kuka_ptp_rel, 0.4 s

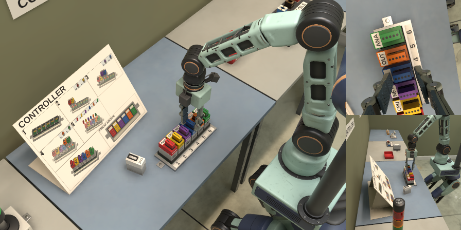R joints -11 9 7 123 -1 48 109, 388 114 114, 0 1 -100, -100 0 0, 44. Torso joints 239. Base. Camera -84 769 1167, 40 -47 -79, -76 -65 0

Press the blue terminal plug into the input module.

PTP_REL {A1 0.13, A2 -3.82, A3 0.00, A4 -2.33, A5 0.73, A6 6.11, A7 -0.58}
GRIP(83.6)
